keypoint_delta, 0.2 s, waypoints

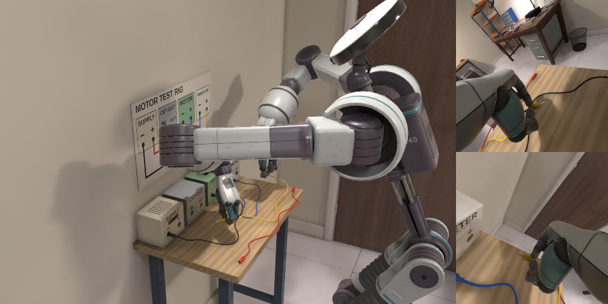R 171 874 1757, 0 100 0, 55 0 84, 0, tips 24 46 133, 27 71 135, 9 55 79. L -5 874 1392, 0 100 0, -48 0 88, 0, tips 24 -44 132, 27 -70 134, 9 -56 79. Base. Camera 931, 0 40 92, 100 0 0

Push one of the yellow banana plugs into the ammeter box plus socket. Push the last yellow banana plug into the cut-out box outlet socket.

R492504504500500500500500500t501508497i501492496m500500501 L500500500t501493497i501506497m500500500
